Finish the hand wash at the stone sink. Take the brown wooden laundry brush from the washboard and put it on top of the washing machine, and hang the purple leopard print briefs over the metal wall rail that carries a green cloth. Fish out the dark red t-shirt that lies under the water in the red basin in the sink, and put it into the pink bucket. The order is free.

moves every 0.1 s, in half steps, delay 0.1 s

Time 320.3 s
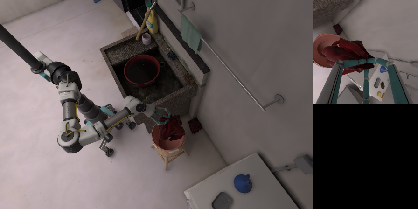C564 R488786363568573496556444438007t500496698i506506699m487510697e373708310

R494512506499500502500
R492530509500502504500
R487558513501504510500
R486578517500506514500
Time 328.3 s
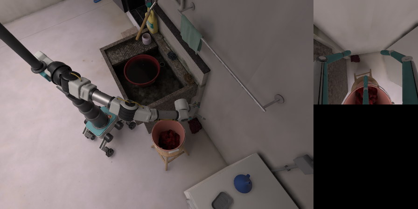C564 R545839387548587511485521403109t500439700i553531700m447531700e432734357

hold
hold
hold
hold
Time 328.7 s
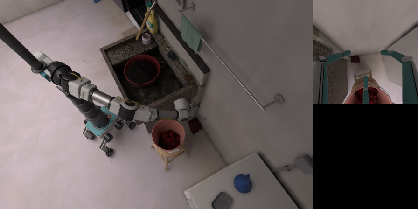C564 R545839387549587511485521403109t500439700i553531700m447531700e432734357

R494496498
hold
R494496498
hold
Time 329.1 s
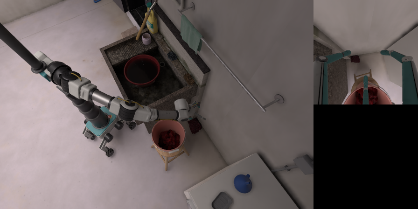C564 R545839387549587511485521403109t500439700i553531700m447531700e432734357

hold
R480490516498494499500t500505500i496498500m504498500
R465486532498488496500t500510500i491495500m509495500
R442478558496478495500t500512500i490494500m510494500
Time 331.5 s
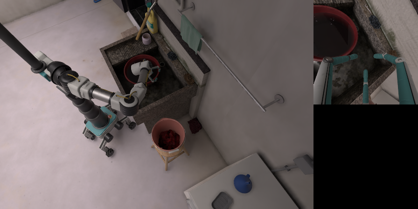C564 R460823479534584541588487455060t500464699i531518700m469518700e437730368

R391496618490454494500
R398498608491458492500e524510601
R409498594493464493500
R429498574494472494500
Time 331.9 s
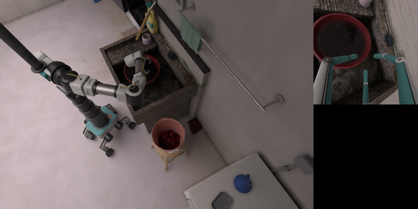C564 R443823498527586544596481479060t500464699i531518700m469518700e441733386

R448500552495480497500
R470498528497488498500
hold
R493496503
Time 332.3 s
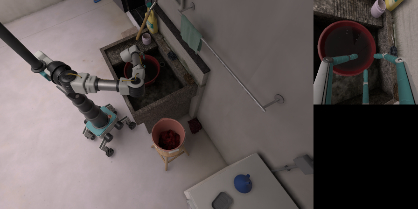C564 R435823507524587544597478490060t500464699i531518700m469518700e442733394

hold
hold
hold
hold
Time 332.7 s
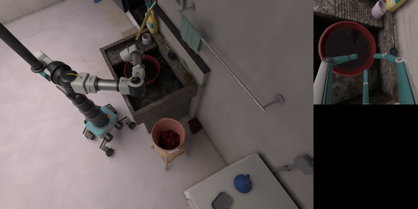C564 R435823507524587544597478491060t500464699i531518700m469518700e442733394

R498500499
R501500498
hold
R498498499
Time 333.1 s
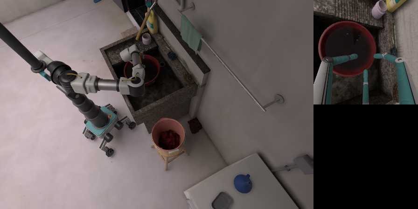C564 R435823507523587544597478491060t500464699i531518700m469518700e442733394

hold
hold
B499498500
B496494500
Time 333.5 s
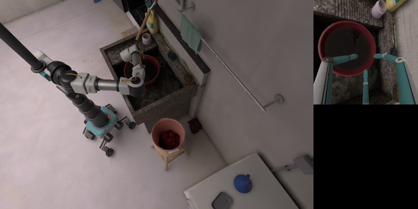C564 R435823507523587544597478491060t500464699i531518700m469518700e442733394

B491487500
B485479500
B480471500
B475464500
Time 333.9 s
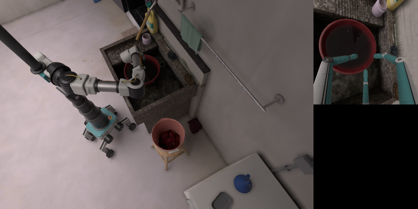C564 R437823501524587544597478491060t500464699i531518700m469518700e445733384

B471459499
B467454499
B464450499
B461446500
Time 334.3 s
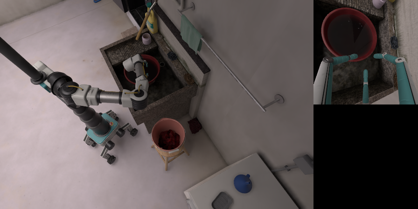C564 R444823480524587544597478490060t500464699i531518700m469518700e451733362

B459443500
B458440499
B457439499
B457439499
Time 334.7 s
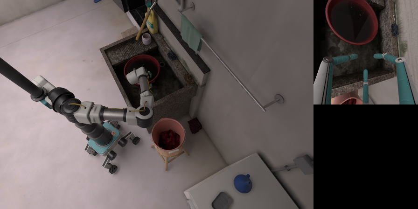C564 R452823452524587544597478490060t500464699i531518700m469518700e460733334

B457439499
B458441499
B459443499
B462447500
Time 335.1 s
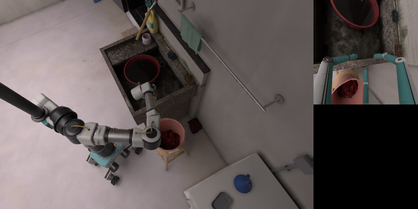C564 R462823422524587544597479490060t500464699i531518700m469518700e469733306

B465450500
B469455499
B472461499
B477468500
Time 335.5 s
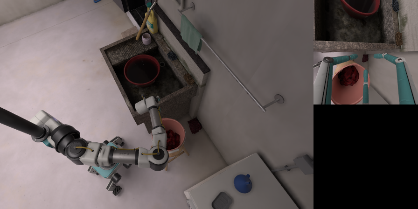C564 R469823399524587544597479490060t500464699i531518700m469518700e475733284

B481474500
B487481500
R496498502500500500500 B492488500
B497494500
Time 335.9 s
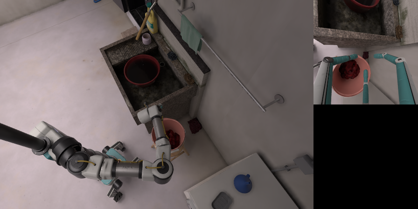C564 R472823387524586544597479490060t500464699i531518700m469518700e478733275

B499494499
B500488500
B499477500
B498467500
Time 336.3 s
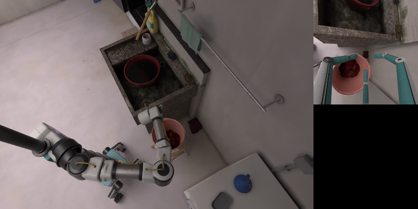C564 R473823386524587544597478490060t500464699i531518700m469518700e482733271

B498458500
B498452500
B498446501
B497442501
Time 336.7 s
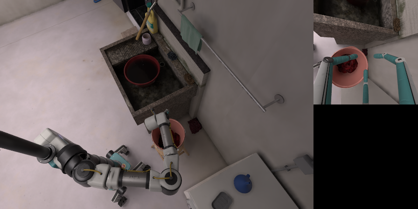C564 R488823374524587544597478490060t500464699i531518700m469518700e496733257

B497438500
B497436500
B497434500
B497433500
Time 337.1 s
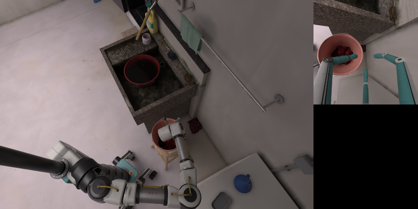C564 R507823357523586544597479490060t500464699i531518700m469518700e516733240

B497434500
B497436500
B497440500
B497445500
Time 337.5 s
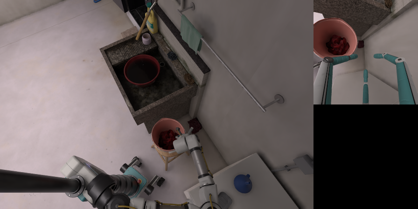C564 R528823339523587544597479490060t500464699i531518700m469518700e536733224

B498452500
B498459500
B498466500
B499475500
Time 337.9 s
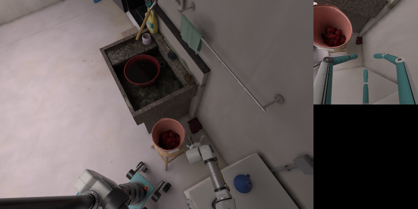C564 R542823327523587544597479490060t500464699i531518700m469518700e549734213

B499484500
hold
hold
hold
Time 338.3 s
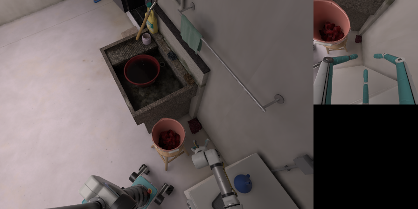C564 R547823323523586544597479490060t500464699i531518700m469518700e552734211

hold
hold
hold
hold
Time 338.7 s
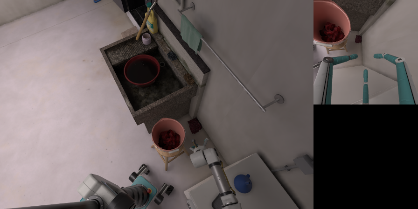C564 R546823324524587544597478490060t500464699i531518700m469518700e552733210

hold
hold
hold
B501500501
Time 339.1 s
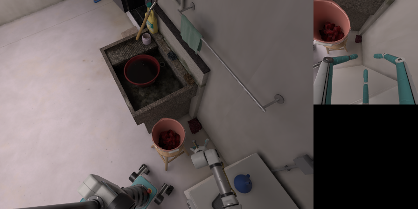C564 R546823323524587544597479490060t500464699i531518700m469518700e552733210

B506496507
B517491518
B530484532
B542478544
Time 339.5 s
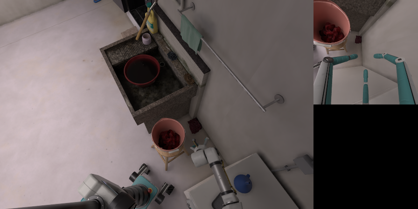C564 R547822330522586545597478493060t500464699i531518700m469518700e560734219

R504502500 B550473554
B556471560
B559471563
B559472562
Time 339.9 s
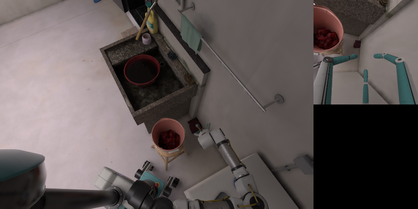C564 R555823359515586548597479508060t500464699i531518700m469518700e584734254

B555474558
B548477551
B538481541
B527486529
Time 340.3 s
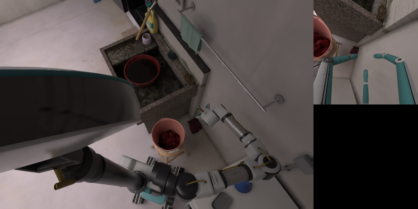C564 R556824391507587549595479523060t500464699i531518700m469518700e601733290

B513493515
hold
hold
hold
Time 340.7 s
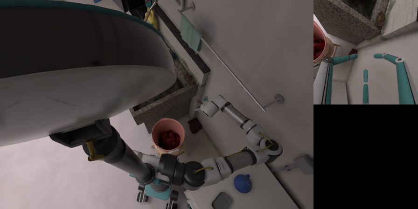C564 R555823399505587550594479527060t500464699i531518700m469518700e603733297

hold
hold
hold
hold
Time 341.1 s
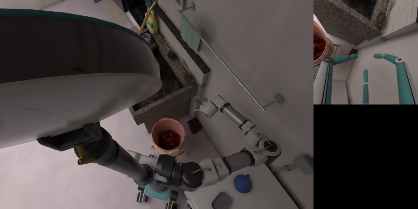C564 R554823399505587550594479527060t500464699i531518700m469518700e603733296

hold
hold
hold
R497498498
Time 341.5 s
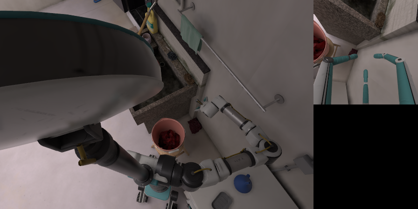C564 R555823399505587550594479527060t500464699i531518700m469518700e603733296

R497504498e501518491
R497516498e502536489
R498530499e501558487
R498544499e501570487
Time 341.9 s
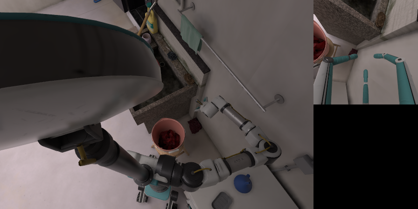C564 R555825399505587550594479527060t500464699i531518700m469518700e603738295

R498556499e500578488
R498562499e501580491
R497564498e501578491
R498558499e503574492
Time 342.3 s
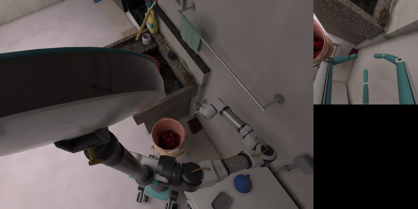C564 R555834399505587550594479527060t500464699i531518700m469518700e603751294

R497556498e503572492
R498554499500500500500e503570492
R497552498e503566495
R498554499e503568495
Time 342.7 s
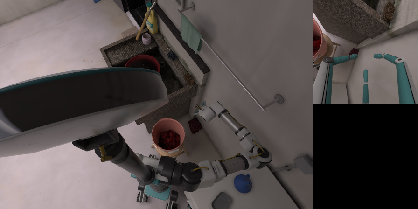C564 R555844399505587550594479527060t500464699i531518700m469518700e603762293

R497556498e503570495
R497556498e503570495
R498554499e503568495
R498550499e505564496
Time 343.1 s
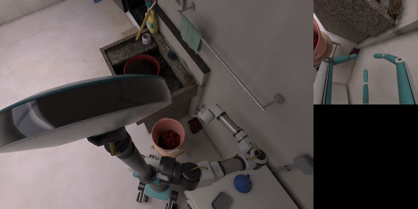C564 R555854399505587550594479527060t500464699i531518700m469518700e603773293

R497552498e505566496
R497554498e505568496
R498552499e504568498
R498552499e504568498
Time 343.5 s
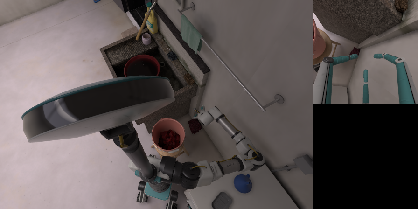C564 R555863399505587550594479527060t500464699i531518700m469518700e604784293

R498550499e505568496
R497546498e507568497
R498536499e507564497
R498524499e505552496
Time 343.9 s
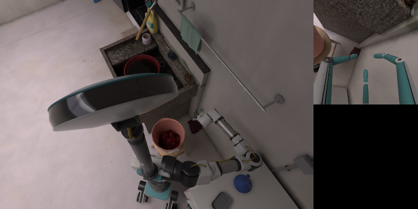C564 R555871399505587550594479527060t500464699i531518700m469518700e605795293

R498510499e503532495
Re500516496
hold
hold
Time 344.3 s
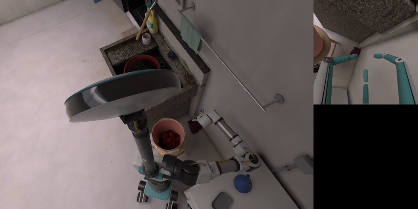C564 R555873399505587550594479527060t500464699i531518700m469518700e605799293

hold
hold
hold
R495516511
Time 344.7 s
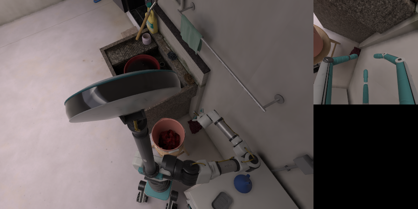C564 R555873399505587550594479527060t500464699i531518700m469518700e605800293

R496536526499498497500
R493564545
R492586557498496496500
R492602561496496495500
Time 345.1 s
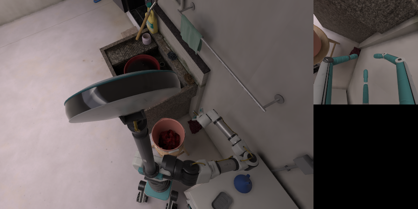C564 R554880403505587549593478528060t500464699i531518700m469518700e603805298

R492612561496496495500
R492616557496496495500
R493620552
R494622546497498498500
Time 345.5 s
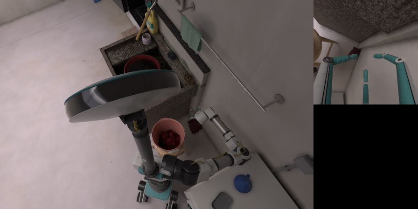C564 R553898413506588547592477531060t500464699i531518700m469518700e596814308

R496624540497498498500
R496626533495498497500
R494628527495496497500
R496630521
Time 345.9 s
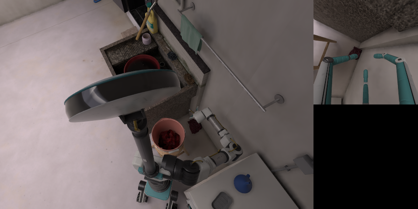C564 R553919420507589544592477533060t500464699i531518700m469518700e587823315

R498630518497498498500
R499630513497498498500
R498628511
R498624511497498498500
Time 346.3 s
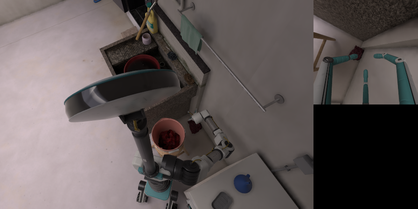C564 R553941423507590542591477535060t500464699i531518700m469518700e577832321

R499618509
R499594509498500496500
R500570504
R499538502499500497500
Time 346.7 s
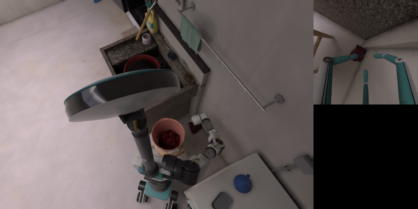C564 R553959425507591540591477536060t500464699i531518700m469518700e565839327

hold
R498502499
hold
hold
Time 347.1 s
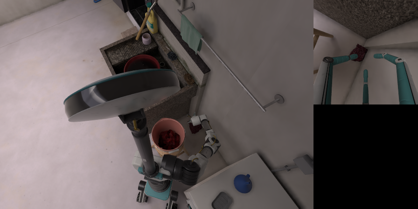C564 R553963425508591540590476536060t500464699i531518700m469518700e563840328

R498500499
R497508498e497508505
R498520496e500520507
R496534495e509532508
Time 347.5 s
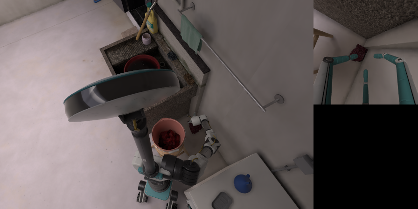C564 R553964425508591540590476536060t500464699i531518700m469518700e562841328

R499546494497500501500e513546509
R497558493e515556510
R499570494e511562512
R498568496e514564511
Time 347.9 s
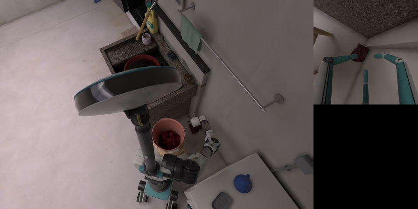C564 R553973424508592539590477536060t500464699i531518700m469518700e565849329

R498564496e515564510
R498560496e519562507
R498556496e521560508
R497552498500500500500e522558507
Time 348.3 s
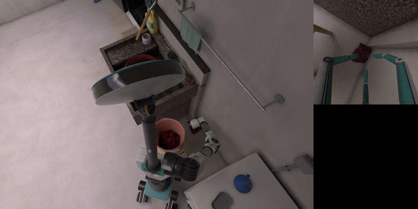C564 R552984423508592539590477536060t500464699i531518700m469518700e568859331

R498554496e522560507
R499550497e523560505
R499554497e521560508
R498550499e522560507
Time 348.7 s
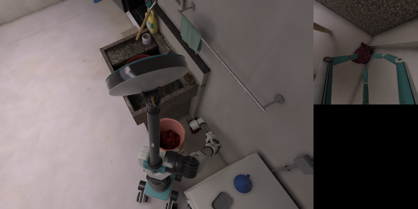C564 R552993423508592539590477536060t500464699i531518700m469518700e572868332

R499552497e519562507
R498548499500500500500e520560506
R497550498e519560507
R498550499e519560507
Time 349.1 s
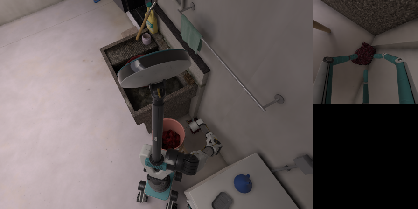C564 R552999423507592539590477536060t500464699i531518700m469518700e576878332

R500550500e519562507
R500548500e520562506
R500550500e518564505
R501548503e518564505
